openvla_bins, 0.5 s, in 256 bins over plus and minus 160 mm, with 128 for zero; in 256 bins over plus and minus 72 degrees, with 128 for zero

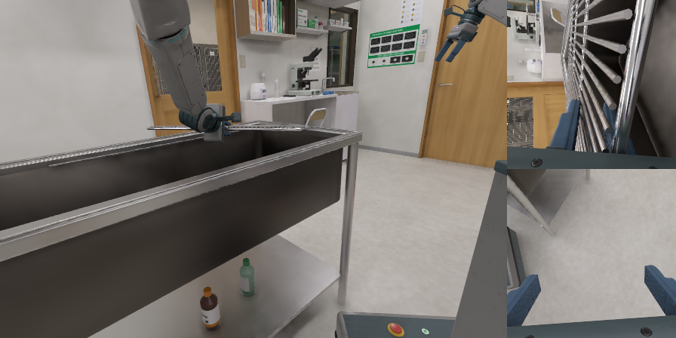R 774 -449 1006, -34 81 48, 28 -40 87, 110. L -90 -136 839, 28 0 96, -4 100 1, 23. Camera 867, -6 -95 -32

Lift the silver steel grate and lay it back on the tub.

128 128 128 128 128 128 255 129 91 128 133 128 127 18
